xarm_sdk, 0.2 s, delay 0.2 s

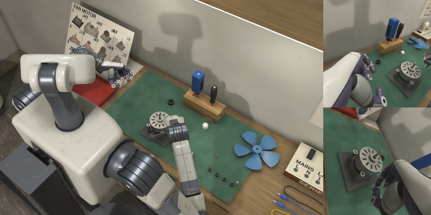R 410 -83 906, 12 0 -99, 68 73 8, 0, tips 18 35 106, 19 54 108, 7 44 67, -10 41 60, -21 41 54. L 453 209 982, -24 -66 -71, -94 34 0, 22, tips 16 -21 106, 17 -72 108, 7 -43 74, -10 -40 66, -21 -39 60. Base. Camera -198 -523 2085, 47 38 -80, 60 -80 -2
right.set_servo_cartesian([409.7, -83.4, 906.3, 175.2, 5.0, 136.8])
right.set_gripper_position(0)
right.move_thumb(17.6, 34.9, 105.9)
right.move_index(18.8, 54.1, 107.7)
right.move_middle(6.7, 43.8, 67.5)
right.move_ring(-9.6, 41.2, 59.6)
right.move_little(-21.2, 40.9, 54.2)
left.set_servo_cartesian([453.3, 209.4, 982.3, 179.8, -44.8, -109.7])
left.set_gripper_position(194)
left.move_thumb(16.3, -20.8, 106.2)
left.move_index(16.6, -72.2, 107.6)
left.move_middle(6.7, -43.2, 74.1)
left.move_ring(-9.8, -40.1, 65.8)
left.move_little(-21.1, -38.8, 59.8)
base.move(0.0, 0.0, 0.0)

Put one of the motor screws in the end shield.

right.set_servo_cartesian([479.4, -32.8, 907.1, 178.2, 5.0, 138.9])
right.move_thumb(17.7, 36.2, 104.9)
right.move_index(19.2, 52.2, 106.3)
right.move_middle(6.6, 43.8, 67.4)
right.move_ring(-9.8, 40.7, 59.8)
right.move_little(-20.9, 41.0, 54.3)
left.set_servo_cartesian([453.0, 209.4, 982.5, 179.8, -44.9, -109.7])
left.move_index(16.3, -72.9, 108.1)
left.move_middle(6.7, -43.5, 73.4)
left.move_ring(-9.9, -39.9, 65.7)
left.move_little(-21.6, -38.8, 59.9)
base.move(0.0, -0.1, 0.0)
